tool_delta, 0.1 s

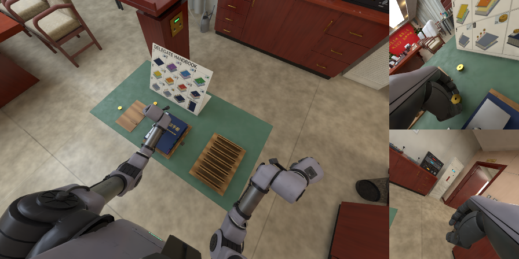R 441 584 82, 37 91 17, 83 -41 37, 15, tips 15 31 125, 22 61 125, 5 62 125, -12 62 121, -31 63 110. L -260 792 432, 1 100 0, 63 0 -77, 17, tips 15 -30 124, 22 -63 125, 5 -61 125, -11 -40 65, -27 -38 59. Base. Camera 807, 0 92 39, 100 0 0

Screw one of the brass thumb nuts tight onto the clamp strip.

R500500500t500500500i500500500m500501500r500499500l500500500 L500501481500500500483t503470488i499516494m500513494r500500498l500500497
